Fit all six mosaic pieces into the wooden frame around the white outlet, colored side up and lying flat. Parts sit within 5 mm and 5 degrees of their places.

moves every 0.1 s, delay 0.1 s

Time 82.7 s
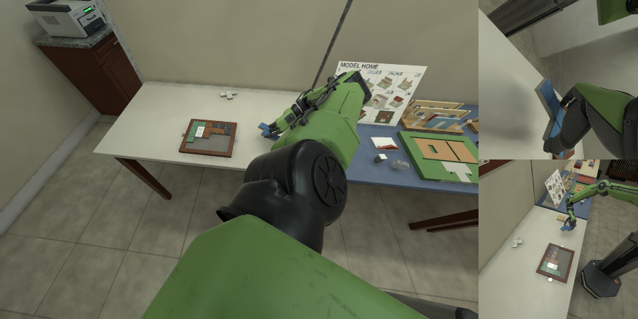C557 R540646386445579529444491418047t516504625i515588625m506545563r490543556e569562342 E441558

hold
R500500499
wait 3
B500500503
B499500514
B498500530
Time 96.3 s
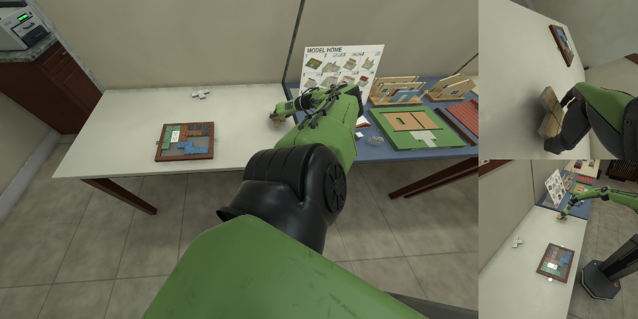C557 R554649418494588548400496494046t515505624i515589625m506544567r490541559e569569340 E441558

R457487530501513497500
R451492529504516497500m500501497r500501498
R452493523505516498500
R456495516506517499500
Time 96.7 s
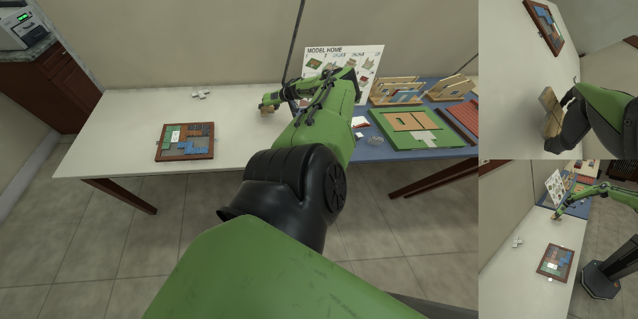C557 R538645428505587549401499512046t515505624i516589625m506544563r490542556e565562345 E441558

R460495511506517499500
R463496505507517500500
R466496499507516501500
R470496492507516502500
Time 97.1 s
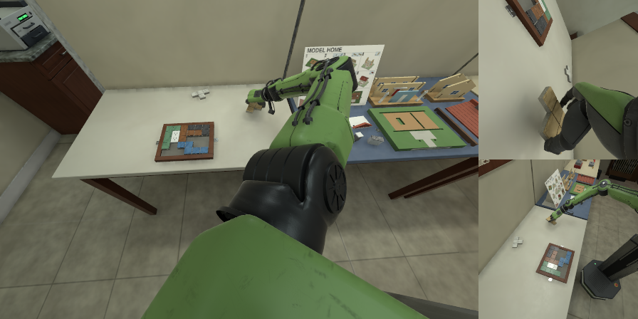C557 R523643432518583553406498535046t515505624i516589625m506545563r490542556e561557348 E441558

R473495486507516502500
R478495480507516501500
R481496475506516501500
R486497468505515501500
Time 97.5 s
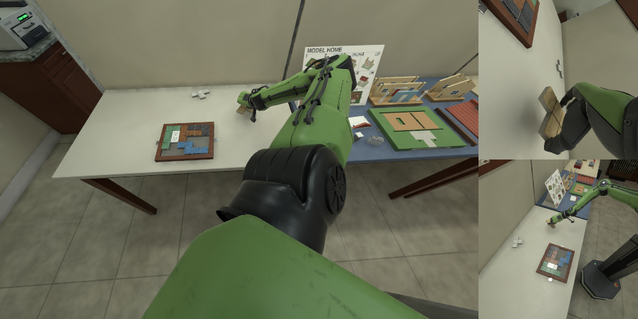C557 R513641426529578555417492555046t515505624i516589625m506545563r490542556e560556348 E441558

R490497462505515501500
R496498456504515501500
R500499450503516501500t502531496r500501500
R505501444501517500500
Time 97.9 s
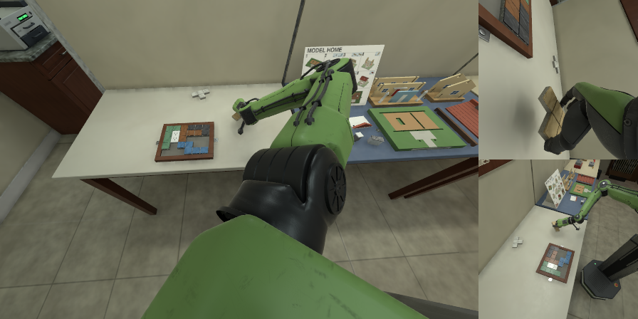C557 R510640410539576552431487571046t515505624i516589625m506545563r490542556e561558348 E441558

R510503439499518500500
R515505437497518501500
R517507436495519502500
R518509435493520502500
